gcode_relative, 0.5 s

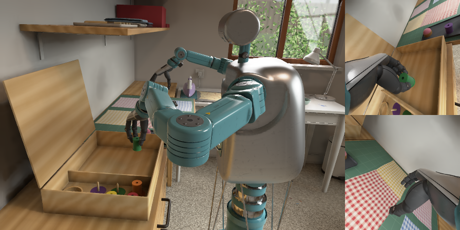R 513 -437 193, 0 0 -100, 97 22 0, 73, tips 15 3 125, 21 91 125, 4 91 125. L 441 200 142, 0 0 -100, -83 56 0, 23, tips 15 -27 124, 25 -64 126, 6 -66 125. Base. Camera 162 1010 532, 18 -93 -32, -98 -20 4

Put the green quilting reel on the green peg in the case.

T1 G91 G1 X0.0 Y0.0 Z0.0 A0.0 B0.0 C0.0 S72.9
T2 G91 G1 X21.8 Y102.3 Z-14.5 A0.2 B0.2 C8.7 S8.3
